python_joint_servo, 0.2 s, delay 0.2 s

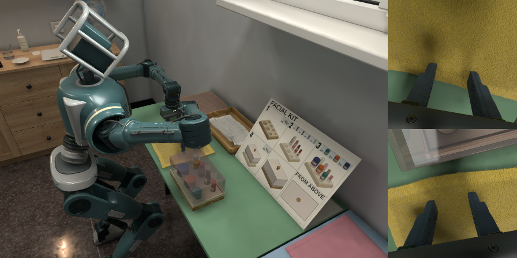R joints 118 49 -123 128 -82 71 -18, 350 -189 47, -1 0 -100, -100 -1 1, 42. L joints 84 16 -85 110 85 -95 3, 357 -1 46, 0 1 -100, -100 0 0, 42. Torso joints 248. Base. Camera -47 -1016 823, 37 72 -59, 89 -45 1
right.servo_j([2.051, 0.857, -2.148, 2.229, -1.434, 1.233, -0.322])
right.gripper.move(0.042)
left.servo_j([1.458, 0.285, -1.490, 1.915, 1.481, -1.660, 0.055])
left.gripper.move(0.042)
torso.move(0.248)
base.move(0.000, 0.000, 0.000)

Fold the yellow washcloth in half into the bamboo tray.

right.servo_j([1.991, 0.844, -2.174, 2.222, -1.507, 1.188, -0.299])
left.servo_j([1.416, 0.291, -1.528, 1.900, 1.425, -1.623, 0.037])
